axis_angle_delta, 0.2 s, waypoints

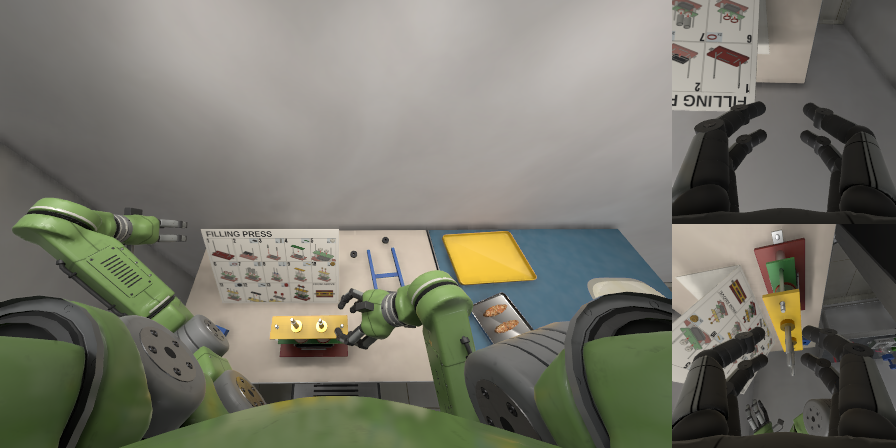R 214 -28 1108, 5 54 -84, -99 14 3, 41, tips 18 -28 147, 18 28 147, -18 28 147, -18 -28 147. L 439 460 1153, 50 0 -87, 0 100 0, 41, tips 18 29 147, 18 -29 147, -18 -29 146, -18 29 146. Base. Camera 102 0 1683, 56 0 -83, -1 -100 0

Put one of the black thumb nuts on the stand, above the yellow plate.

right position: 3.6 -3.9 -0.9; rotation: -0.59 0.14 -0.79 11.4; gripper: 4.1; thumb: 0.0 0.1 0.0; index: 0.0 0.0 0.0; middle: 0.0 0.0 0.0; ring: 0.0 0.1 0.0
left position: -0.1 0.0 0.0; gripper: 4.2; thumb: 0.0 -0.1 0.0; index: 0.0 0.0 0.0; middle: 0.0 0.1 0.0; ring: 0.0 0.0 0.0
base: 0.0 0.0 0.0
